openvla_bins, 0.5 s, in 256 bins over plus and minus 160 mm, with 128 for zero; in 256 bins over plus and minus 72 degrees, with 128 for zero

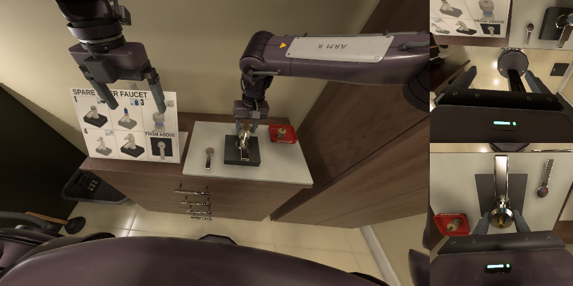R 120 -52 561, 0 62 78, -100 0 0, 51. L -182 -88 333, 0 63 78, 99 10 -8, 110. Base. Camera 560, 0 -63 -78

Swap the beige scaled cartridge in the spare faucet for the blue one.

128 128 128 128 134 135 144 128 128 128 128 128 128 255 128 128 128
